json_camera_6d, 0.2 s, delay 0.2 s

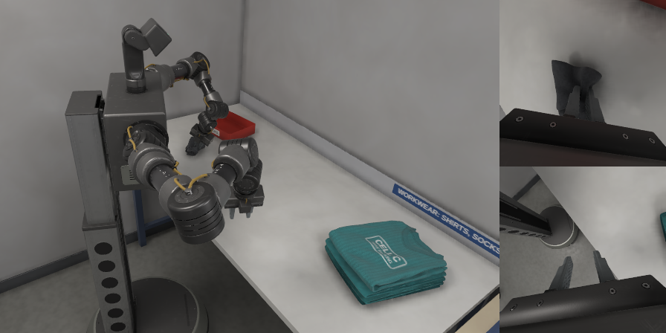R -29 144 1222, -12 61 78, 98 -5 19, 39. L -262 -104 2036, -32 52 79, 81 58 -5, 12. Base. Camera 1046, 6 -84 -53
{"right": {"position": [-0.029, 0.144, 1.222], "rotation": [-0.151, -0.791, 0.593, 0.982, -0.048, 0.185], "gripper": 0.039}, "left": {"position": [-0.262, -0.104, 2.036], "rotation": [0.489, -0.629, 0.604, 0.813, 0.579, -0.055], "gripper": 0.012}, "base": [0.000, 0.000, 0.000]}

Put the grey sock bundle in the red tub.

{"right": {"position": [-0.030, 0.143, 1.222], "rotation": [-0.151, -0.791, 0.593, 0.982, -0.049, 0.185], "gripper": 0.039}, "left": {"position": [-0.267, -0.130, 2.029], "rotation": [0.480, -0.645, 0.595, 0.866, 0.457, -0.202], "gripper": 0.007}, "base": [0.000, 0.000, 0.000]}
